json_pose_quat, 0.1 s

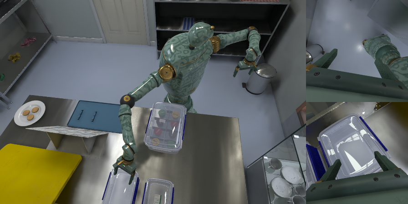R 396 -817 104, 23 -56 -79, -92 -38 0, 98. L 356 300 178, 0 -1 -100, -49 -87 1, 110. Base. Camera 735 -760 1204, -49 30 -82, 61 79 -7
{"right": {"position": [0.396, -0.817, 0.104], "rotation": [0.179, 0.787, -0.526, 0.268], "gripper": 0.098}, "left": {"position": [0.356, 0.300, 0.178], "rotation": [0.004, 0.967, -0.255, 0.000], "gripper": 0.110}, "base": [0.000, 0.000, 0.000]}

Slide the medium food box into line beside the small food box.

{"right": {"position": [0.399, -0.819, 0.093], "rotation": [0.177, 0.790, -0.524, 0.264]}, "left": {"position": [0.357, 0.298, 0.178], "rotation": [0.004, 0.967, -0.255, -0.002]}}
